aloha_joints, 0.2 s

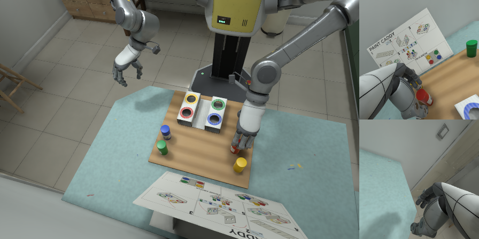R joints 121 71 -117 102 -102 75 -84, 628 -330 917, 3 -5 -100, 73 -68 6, 47, tips 13 19 134, 25 82 136, 7 82 135, -11 83 131. L joints 119 50 -125 104 73 -40 94, 740 134 887, 0 -7 -100, -100 -7 1, 55, tips 13 -15 134, 24 -87 136, 6 -86 135, -11 -86 131. Torso joints 520. Base. Camera 1075 78 1524, -45 -22 -86, -32 95 -7
[2.081, 0.873, -2.180, 1.813, 1.277, -0.700, 1.641, 0.53, 0.013, -0.015, 0.134, 0.024, -0.087, 0.136, 0.006, -0.086, 0.135, -0.011, -0.086, 0.131, 2.112, 1.241, -2.042, 1.788, -1.783, 1.307, -1.464, 0.45, 0.013, 0.019, 0.134, 0.025, 0.082, 0.136, 0.007, 0.082, 0.135, -0.011, 0.083, 0.131, 0.520, 0.000, 0.000, 0.000]

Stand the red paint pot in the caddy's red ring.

[2.061, 0.850, -2.167, 1.766, 1.302, -0.746, 1.588, 0.47, 0.014, -0.018, 0.134, 0.024, -0.083, 0.136, 0.006, -0.083, 0.135, -0.011, -0.084, 0.131, 2.111, 1.240, -2.042, 1.789, -1.785, 1.305, -1.462, 0.45, 0.013, 0.019, 0.134, 0.025, 0.082, 0.136, 0.007, 0.083, 0.135, -0.011, 0.083, 0.131, 0.521, 0.000, 0.000, 0.000]
